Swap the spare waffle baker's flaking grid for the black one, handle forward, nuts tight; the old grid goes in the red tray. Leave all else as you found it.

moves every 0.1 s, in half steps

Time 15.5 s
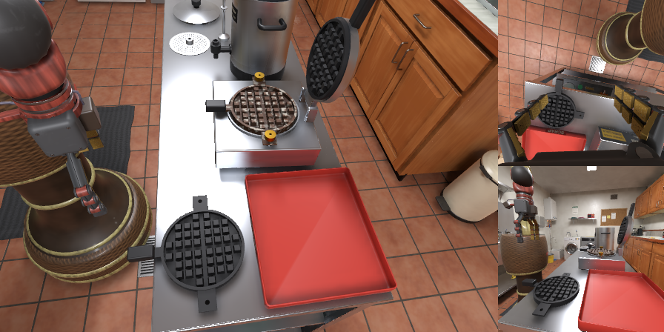C554 R441614323499600500461500592132e385472373

R498496501500500500460
R506498506500508500460
R521498514500518500460
R542498527500538500500
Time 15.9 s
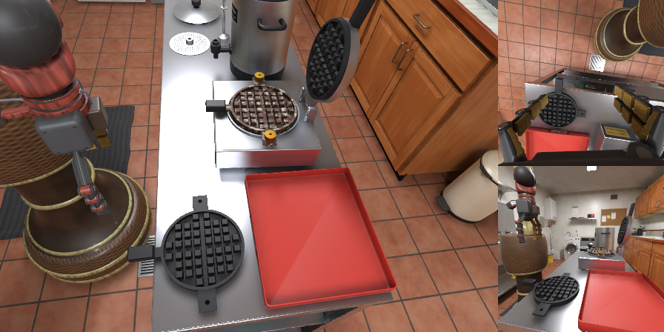C554 R443614324499600500467500594132e386472373

R562498539500558500500
R576500550501578497460
R584502554501594497460
R584500554501604497460
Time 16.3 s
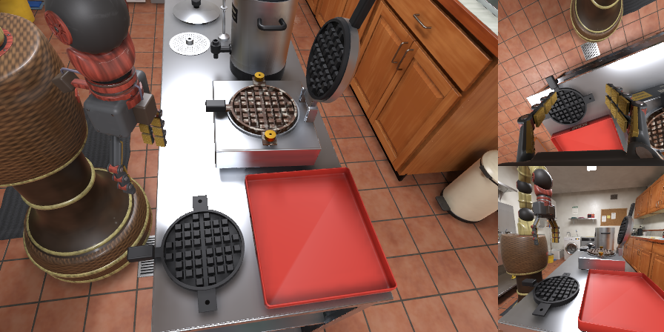C554 R461615335499600500530500596099e394475376

R581500550502608499460
R578500547501608497460
R573500546501608497460
R573500546501608497468
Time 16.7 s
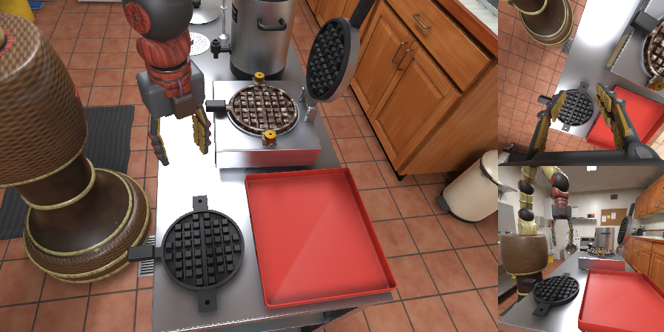C554 R478616344500600500589500546062e403479379

R573498546502608499500
R571500547502606499500
R571500547500606500500
R573500546499608498500
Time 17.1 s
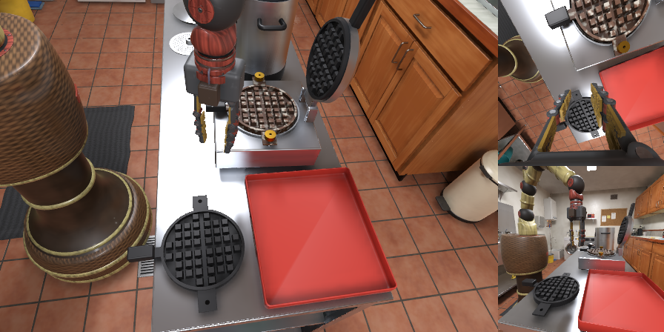C554 R494616354499600500596501471044e413485383

R578500547499608498500
R581502550501608497500
R586506553501608497500
R581512552501598497500
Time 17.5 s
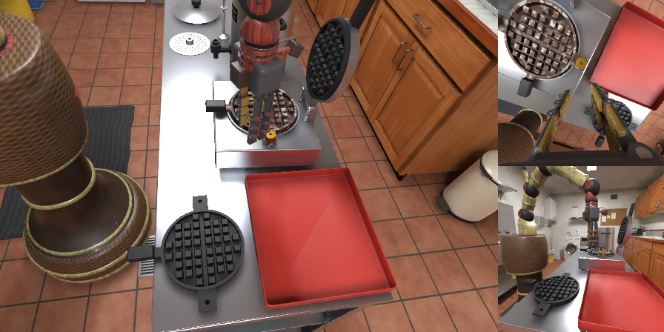C554 R512618364499600500547500412044e423492387

R571520547502582499500
R552522534502560499500
R532522522499540498500
R514512512499522498500
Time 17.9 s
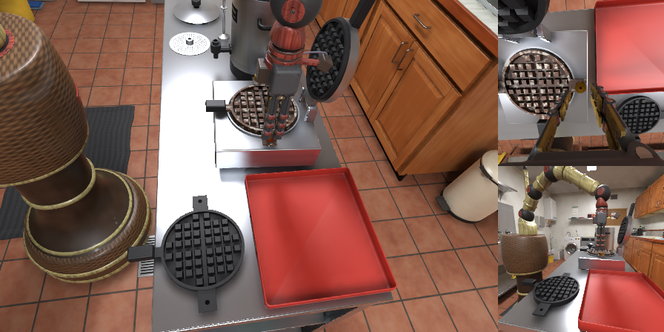C554 R522623370499600500512500401044e432502390

R504502505
hold
hold
hold
hold
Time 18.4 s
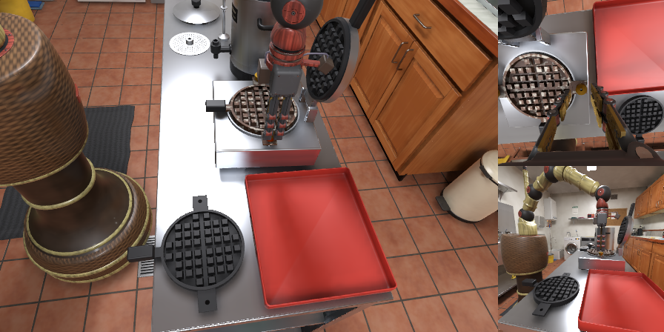C554 R523624371499600500508500400044e433503390

R496496501
R494494502
R494492502
hold
hold
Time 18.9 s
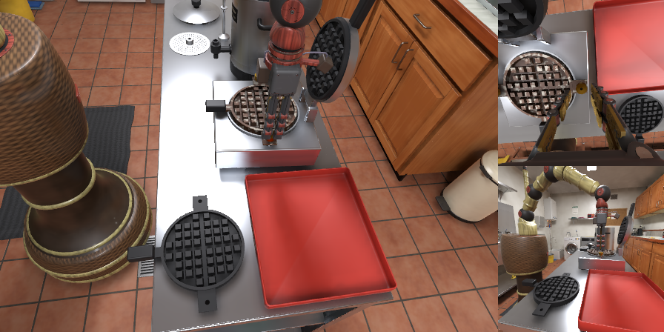C554 R522623371499600500508500400044e432502390

hold
R500506500499500498494
R502516499
R500524500
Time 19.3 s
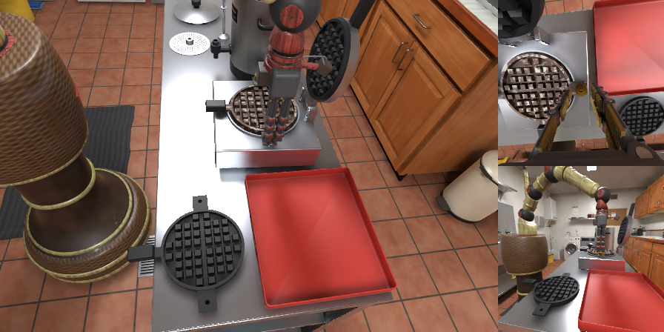C554 R523626371500600500508500400041e433503390

R498524501
R496518501
R498510501500502500478
R498504501
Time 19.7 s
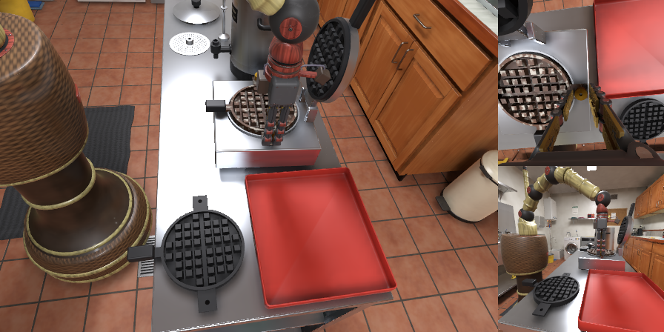C554 R523630371500600500508500400032e434506390

R496500501500500500500
hold
hold
hold
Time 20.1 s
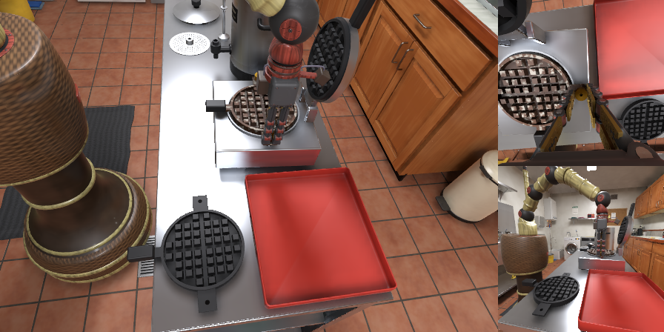C554 R523630371500600500508500400026e435506390

hold
hold
hold
hold
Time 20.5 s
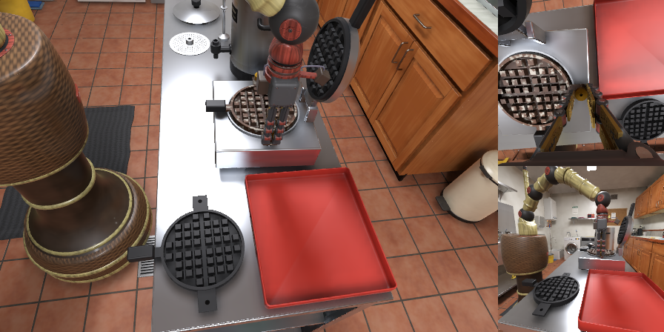C554 R523630371500600500508500400026e435506390

R496496501500450500500
R496496501499400498500
R498496501499378498500
R498496501497376499500
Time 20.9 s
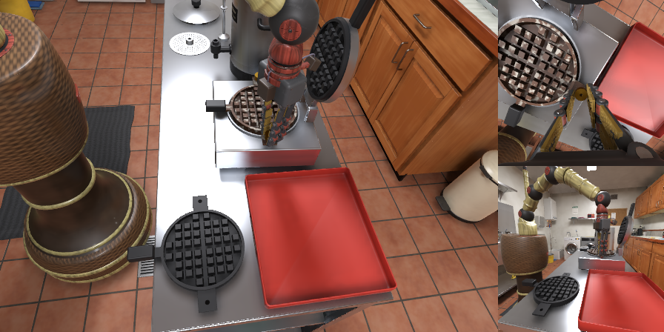C554 R523630371500600500560501420026e435506390

R498496501497376499500
R498496501499376498500
R498496501499376498500
R498496501499376498500
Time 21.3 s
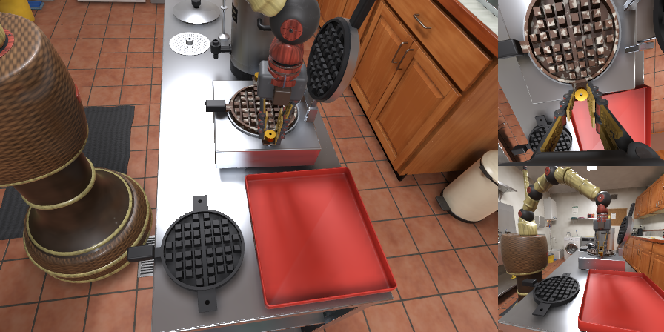C554 R523630371499600500600501509026e435506390

R496496501499376498500
R496496501499376498500
R496496501499376498500
R496496501499376498500
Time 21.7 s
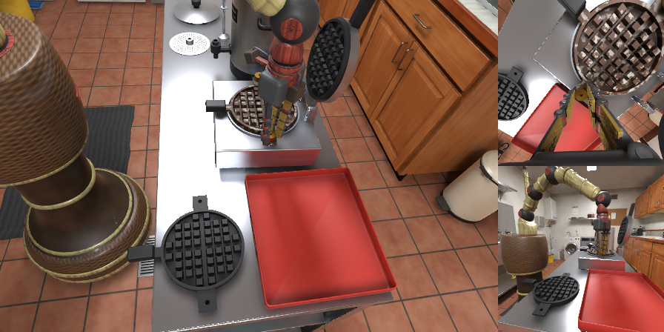C554 R523630371499600500555501583026e435506390

R496496501499376498500
R496496501499376498500
R496496501500376500500
R496496501500376500500
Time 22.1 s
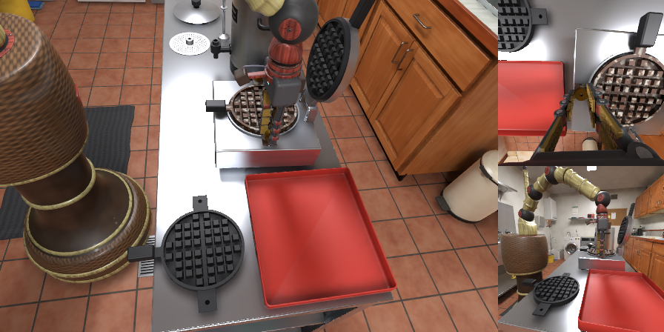C554 R523630371500600500480500598026e434506390

R496496501500376500500
R496496501500376500500
R496496501497376499500
R496496501497376499500
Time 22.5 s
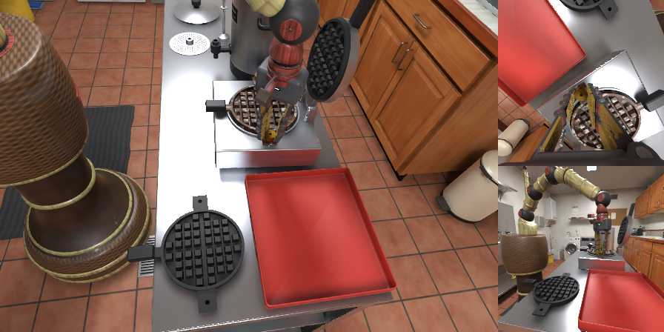C554 R523630371500600500406500535026e434506390

R496496501499376498500
R496496501499376498510
R496496501499376498500
R496496501499382498500
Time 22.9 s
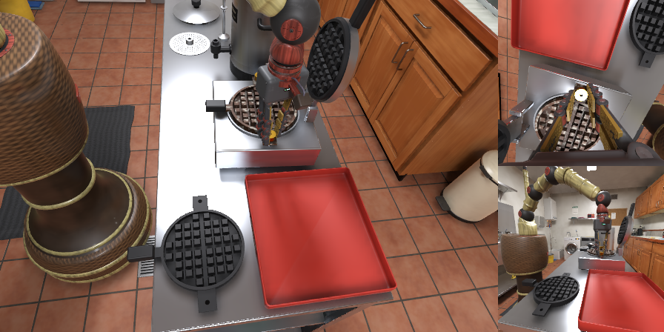C554 R523630371499600501414500449026e435507390

R496496499499412498500
R496496499499452498500
R496496501499524498500
R498494501499586498500
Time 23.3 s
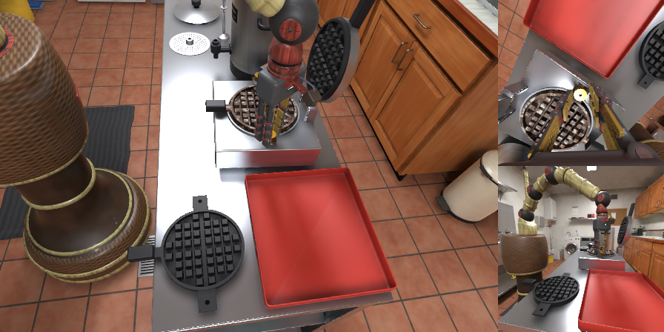C554 R523630371500600500421500439036e434506390

R498494501500618500500
R498494501500624500500
R498496501500624500500
R499496503500624500500
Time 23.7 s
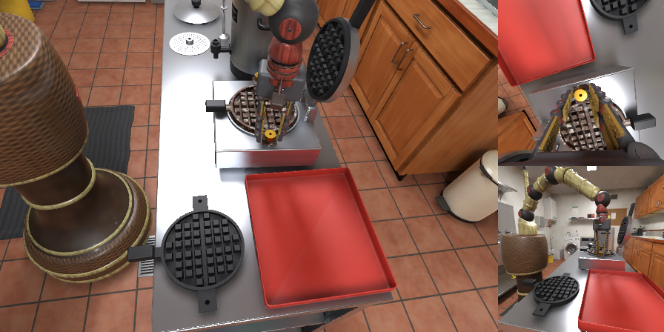C554 R523630371500600500403500523036e434506390

R499496503502624499500
R496496501502624499500
R496496499500624500500
R496496501501624502500
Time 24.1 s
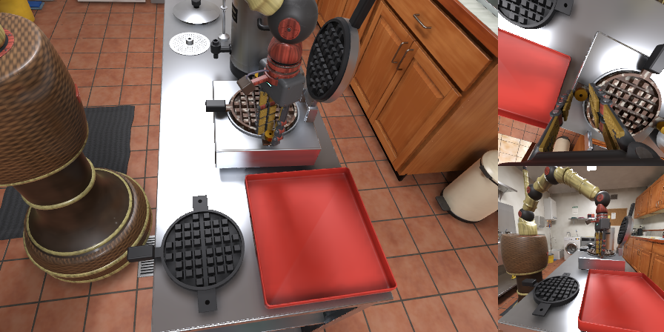C554 R523630371500600500458500591036e434506390

R499496503503624501500
R498496501502624499500
R497496499500622500500
R496496501500622500500
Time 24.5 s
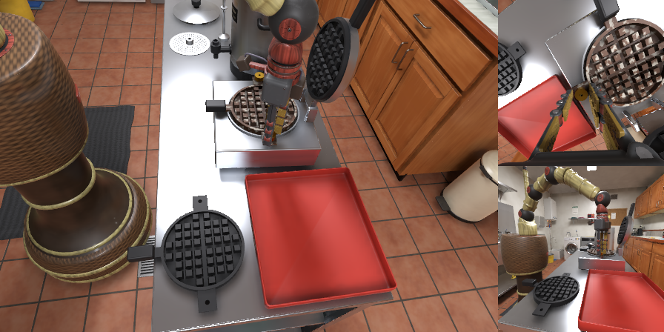C554 R523630371500600500534500594036e434506390

R496496501500624500500
R496496501500624500500
R496496501503624501500
R497496503502624499500
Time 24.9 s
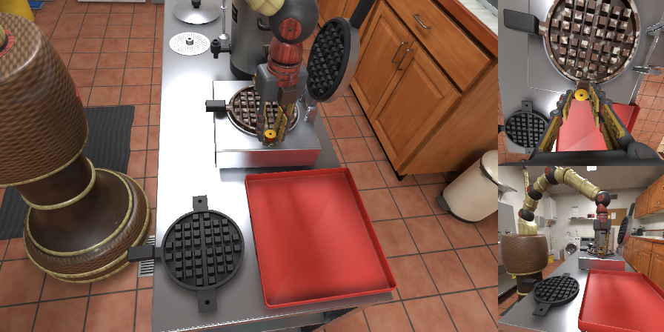C554 R523630371500600500598500521036e434506390

R498496501500624500500
R496496501500624500500
R496496501502624499500
R496496501502624499485
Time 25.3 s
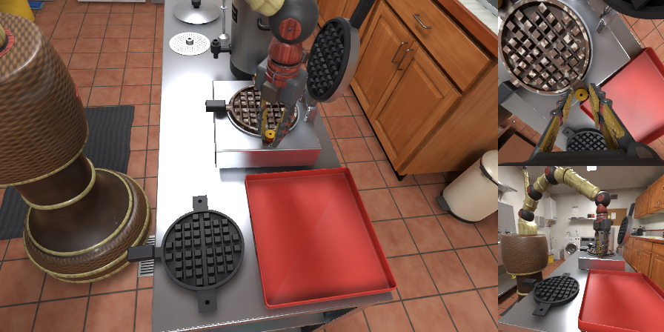C554 R523630371500600500577500436036e434506390

R498496501500624500500
R498496501501618502500
R499496503500588500500
R496496501500554500500
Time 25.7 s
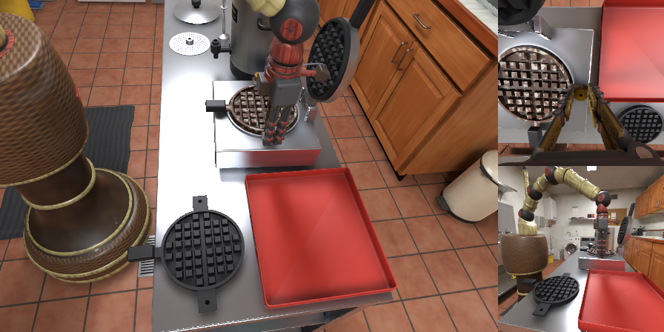C554 R523630371500600500519500402030e434507390

R496496501500518500500
R496496499500486500500
R496496499499440498500
R496494501499400498500
